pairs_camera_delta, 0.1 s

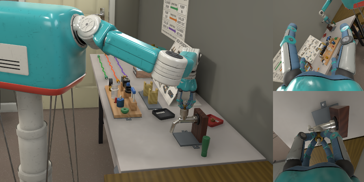R 204 61 1293, -5 93 37, 64 31 -70, 17, tips 0 -14 123, 16 0 123, 0 16 123, -15 0 123. L -485 -360 1604, 89 26 -37, -44 34 -83, 126, tips 0 73 123, 73 0 123, 0 -73 123, -73 0 123. Base. Camera 1561, 5 -93 -36

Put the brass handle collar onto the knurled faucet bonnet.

R: position x=+0 y=-2 z=+0 rotation rx=+0.0 ry=-0.2 rz=-0.1 grip=+4 thumb thumb_x=+0 thumb_y=-3 thumb_z=+0 index index_x=+3 index_y=+0 index_z=+0 middle middle_x=+0 middle_y=+3 middle_z=+0 ring ring_x=-3 ring_y=+0 ring_z=+0 | L: position x=+0 y=+0 z=+0 | base forward=+0 left=+0 turn_left=+0.0
